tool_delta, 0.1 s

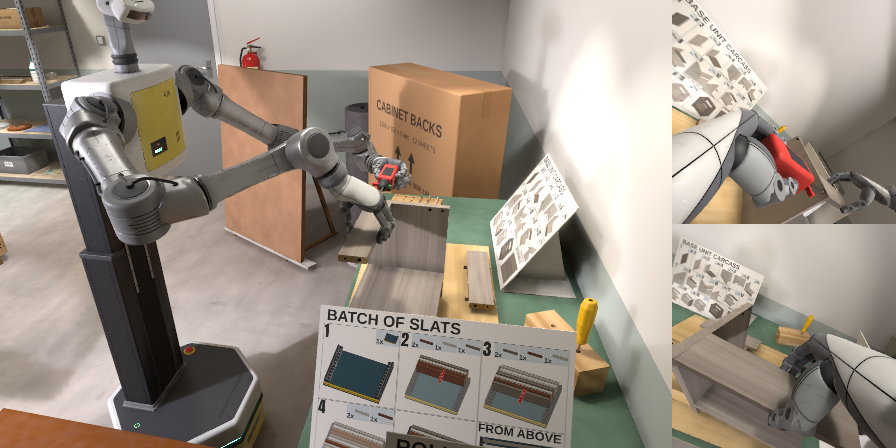R 52 496 943, 3 98 20, 96 3 -29, 53, tips 13 16 134, 25 85 135, 7 86 135, -11 86 132. L 132 501 1273, -28 -3 -96, -96 -2 28, 35, tips 15 -26 133, 23 -77 136, 5 -77 134, -12 -66 130. Base. Camera 1509, -1 45 89, 100 3 0

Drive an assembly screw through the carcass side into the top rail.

R504499500504501500485t501555477i498468491m500482496r499492500 L501501506500500503485t499451477i499534487m500520492r501499500 B500500500
